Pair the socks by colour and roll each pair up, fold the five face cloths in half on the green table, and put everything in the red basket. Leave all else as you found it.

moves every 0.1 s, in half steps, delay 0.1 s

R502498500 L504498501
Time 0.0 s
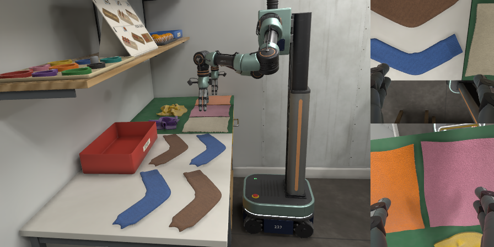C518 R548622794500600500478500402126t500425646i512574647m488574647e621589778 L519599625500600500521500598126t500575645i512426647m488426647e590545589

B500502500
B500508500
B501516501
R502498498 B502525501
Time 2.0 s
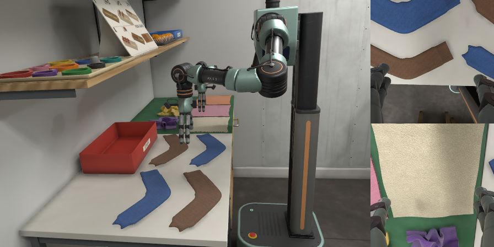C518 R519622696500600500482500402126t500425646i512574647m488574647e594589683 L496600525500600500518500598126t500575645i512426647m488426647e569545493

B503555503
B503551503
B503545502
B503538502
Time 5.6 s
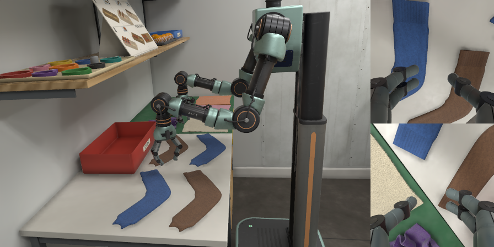C518 R490628655500600500435500424044t500468646i512529647m488529647e568584642 L473627527500600500594500535044t500532646i512471647m488471647e551584512

R474508497500518502500 L482514568500534500500
R474510497500518500500 L481514572500534502500
R472510497500518500500 L481512572500534502500
R472512497500518500500 L481512574500536500500
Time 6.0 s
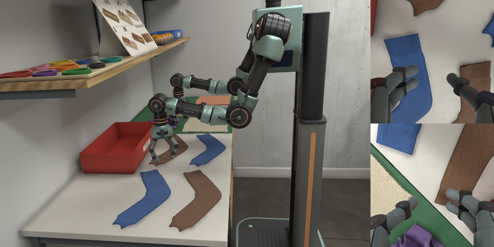C518 R484630654500600500425500433043t500470646i512530647m488530647e563582642 L469630541500600500600500510043t500531645i512471647m488471647e547584526

R474512497500518502500 L481512570500534500500
R474512497500518502500 L482510568500534502500
R476512496500518500500 L484510564500536502500
R478512496500518500500 L485512562500536500500
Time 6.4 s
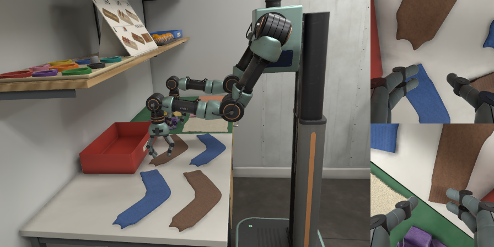C518 R478633654500600500417500444043t500469646i512530647m488530647e558579643 L465633556500600500599500484043t500531645i512471647m488471647e543581539

R482514497500518500500 L486512554502534500500
R480516496500518502500 L487514550502534500500
R480520496500518502500 L487522550500536500500
R480526496500518500500 L485528550500536502500
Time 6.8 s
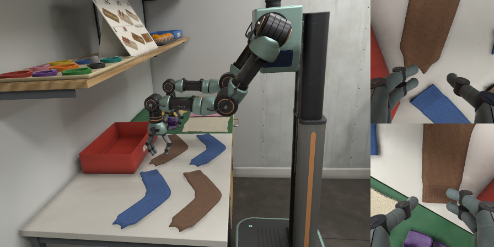C518 R474636653500600500411500454043t500469646i512530647m488530647e553576643 L462636567501600500593500463043t500531645i512471647m488471647e539576546

R482528497500516500500 L487528540500530502500
R488524498502512502500 L491524529502522500500
R494516497502508502500 L497516518502514500500
R500510498500506500500 L501508508502510500500
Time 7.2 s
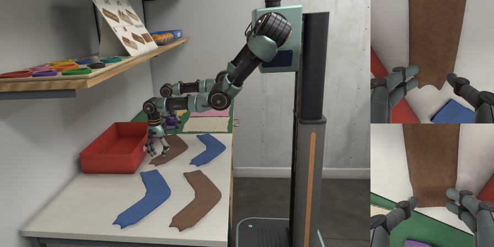C518 R470643653500600500406500465043t500469646i512530647m488530647e549573644 L458643576501600500581499442043t500531645i512471647m488471647e533571551

R500502498 L502502502
hold
hold
hold
hold
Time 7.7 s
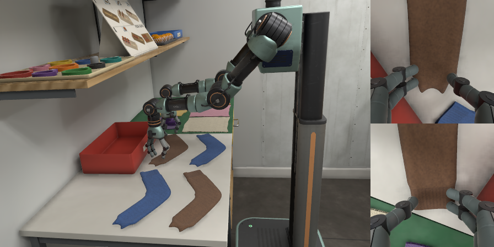C518 R469644653500600500406500467043t500469646i512530647m488530647e548572644 L458644577501600501580500439043t500531645i512471647m488471647e532570551

hold
R506494499 L505496497
hold
L504496499
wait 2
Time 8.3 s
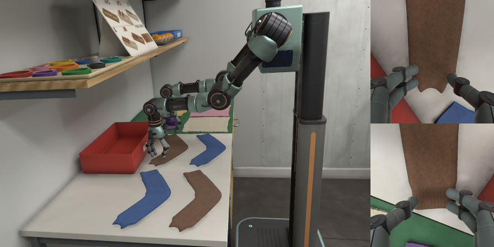C518 R470644653500600500406500467043t500469646i512530647m488530647e548573644 L459643576501600501580500439043t500531645i512471647m488471647e533571551

hold
R500504498 L500504498500500502500
R500510498 L500510498
R500514498 L500514498
R500514498 L500514498
